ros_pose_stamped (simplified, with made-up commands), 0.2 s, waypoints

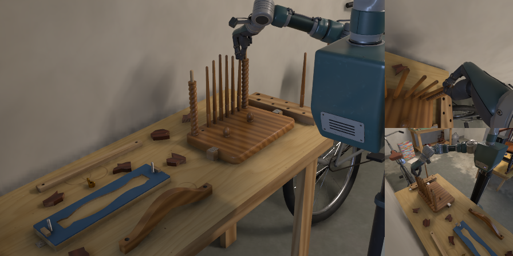R 617 -269 1055, 10 -5 -99, 93 -36 11, 0, tips 15 38 124, 24 50 126, 7 55 126, -9 40 58, -20 39 54. Base. Camera -337 947 1558, 63 -63 -46, -72 -69 -5
pose: {position: {x: 0.6174, y: -0.2694, z: 1.0551}, orientation: {x: 0.823, y: 0.565, z: 0.025, w: 0.050}}
gripper: {position: 0.0000}
thumb: {thumb_x: 0.0148, thumb_y: 0.0385, thumb_z: 0.1241}
index: {index_x: 0.0236, index_y: 0.0499, index_z: 0.1255}
middle: {middle_x: 0.0065, middle_y: 0.0550, middle_z: 0.1256}
ring: {ring_x: -0.0095, ring_y: 0.0402, ring_z: 0.0585}
little: {little_x: -0.0201, little_y: 0.0386, little_z: 0.0539}
base: {forward: 0.0000, left: 0.0000, turn_left: 0.000}

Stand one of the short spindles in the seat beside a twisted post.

pose: {position: {x: 0.6178, y: -0.2676, z: 1.0493}, orientation: {x: 0.823, y: 0.565, z: 0.022, w: 0.052}}
gripper: {position: 0.0005}
thumb: {thumb_x: 0.0163, thumb_y: 0.0472, thumb_z: 0.1213}
index: {index_x: 0.0232, index_y: 0.0509, index_z: 0.1246}
middle: {middle_x: 0.0063, middle_y: 0.0510, middle_z: 0.1234}
ring: {ring_x: -0.0097, ring_y: 0.0404, ring_z: 0.0580}
little: {little_x: -0.0195, little_y: 0.0387, little_z: 0.0535}
